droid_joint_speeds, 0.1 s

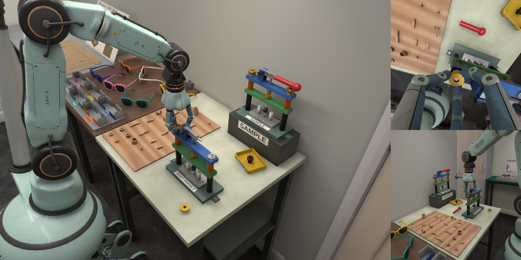R joints 12 -4 117 3 57 87, 345 -72 186, 0 0 -100, -19 -98 0, 23, tips 0 -19 146, 20 7 146, -14 13 146. Torso joints 192. Base. Camera -127 -754 813, 50 61 -61, 78 -63 0

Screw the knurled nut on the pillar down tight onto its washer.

[0.00, 0.00, 0.00, 0.00, 0.00, 0.00, 1.00, 0.000, -0.226, 0.162, 0.296, 0.095, 0.265, -0.222, 0.211, 0.251, 0.000, 0.000, 0.000, 0.00]
